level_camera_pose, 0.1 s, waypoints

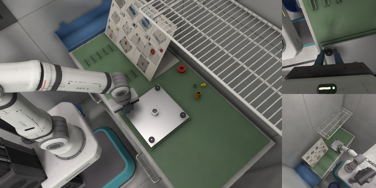R -128 810 337, 0 100 1, 88 -1 47, 31. Base. Camera 868, -8 89 45, 100 9 0
R468702334500600501588499547031 B500500500

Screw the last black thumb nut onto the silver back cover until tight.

R468702334500600501571500570031
